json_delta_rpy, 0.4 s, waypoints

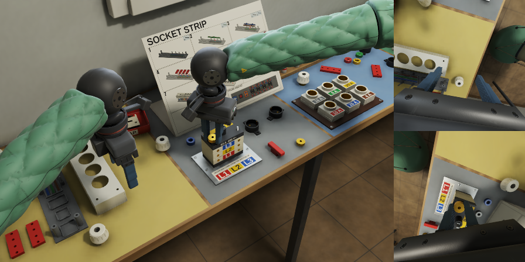R 756 2 105, 0 0 -100, 78 62 0, 22. L 714 247 156, 0 0 -100, -99 -11 0, 80. Camera 148 323 747, 68 -31 -67, -46 -89 -5

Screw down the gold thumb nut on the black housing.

{"right": {"position": {"x": -1.0, "y": 1.1, "z": -0.4}, "rotation": {"roll": 0.0, "pitch": 0.0, "yaw": -41.4}, "grip": 0.30}, "left": {"position": {"x": 0.3, "y": 0.0, "z": -0.1}}}
